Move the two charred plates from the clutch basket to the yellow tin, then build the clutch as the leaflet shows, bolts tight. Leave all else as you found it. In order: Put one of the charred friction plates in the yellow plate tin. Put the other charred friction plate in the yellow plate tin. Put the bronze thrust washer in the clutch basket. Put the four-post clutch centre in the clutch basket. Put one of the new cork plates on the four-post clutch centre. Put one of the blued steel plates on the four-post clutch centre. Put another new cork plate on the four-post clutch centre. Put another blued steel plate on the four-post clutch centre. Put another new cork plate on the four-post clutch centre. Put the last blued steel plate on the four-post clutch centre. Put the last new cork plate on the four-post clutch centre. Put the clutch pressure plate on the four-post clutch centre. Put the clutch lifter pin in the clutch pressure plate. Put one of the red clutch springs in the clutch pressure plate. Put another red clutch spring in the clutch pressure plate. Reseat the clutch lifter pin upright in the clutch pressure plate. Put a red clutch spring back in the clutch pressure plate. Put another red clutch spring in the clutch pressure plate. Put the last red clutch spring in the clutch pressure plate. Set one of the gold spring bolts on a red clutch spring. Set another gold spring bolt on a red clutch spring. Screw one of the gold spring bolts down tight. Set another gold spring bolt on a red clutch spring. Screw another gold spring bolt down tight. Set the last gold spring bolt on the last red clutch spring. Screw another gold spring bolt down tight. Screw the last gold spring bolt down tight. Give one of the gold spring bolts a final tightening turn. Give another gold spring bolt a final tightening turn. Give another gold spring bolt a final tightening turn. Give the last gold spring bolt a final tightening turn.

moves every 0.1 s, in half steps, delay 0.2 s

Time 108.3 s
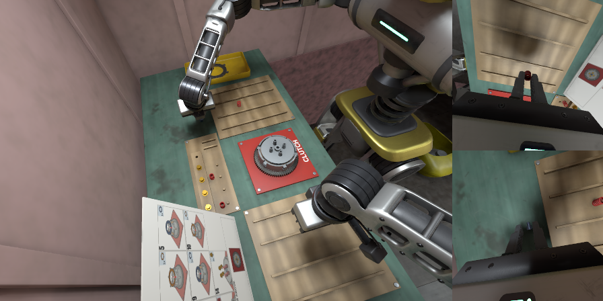C557 R461640382486585551596500527021e499563411 L537627278500600500404500473014e588563228

R504502493525500507500
R502514494519500505500
R499528504
R496538513
R495536517
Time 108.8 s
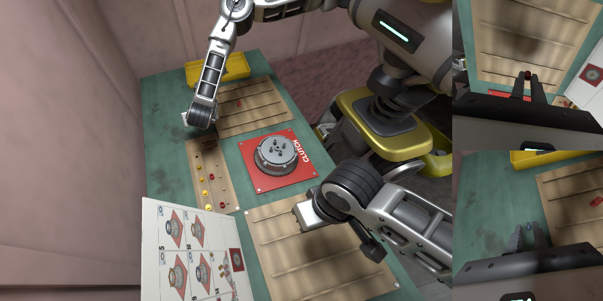C557 R461643381481571568596500527021e500568399 L537627278500600500404500473014e588563228

R496526515
R498514508
hold
hold
R500498500500500500487
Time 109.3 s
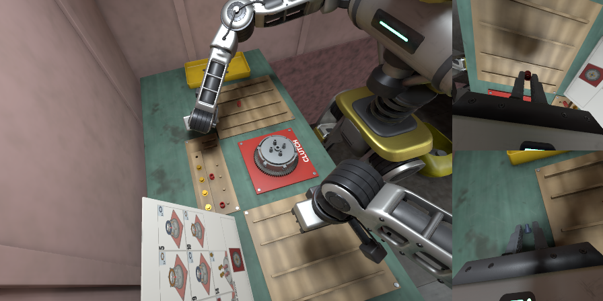C557 R461649384481571568596500527021e500571400 L537627278500600500404500473014e588563228

hold
R500500500
hold
R500500500500498500495
R500500500500498500504
R500496500
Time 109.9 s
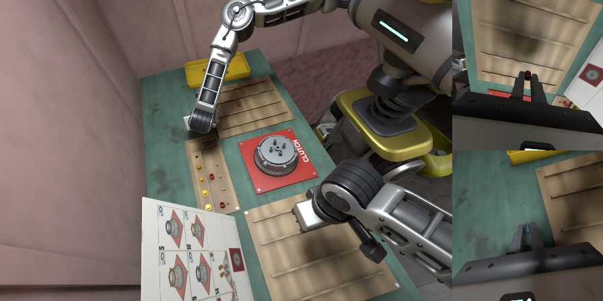C557 R461649384481571568596500527012e500571400 L537627278500600500404500473014e588563228

R500488500
R500478500
R500474500
R500474500
R500484500
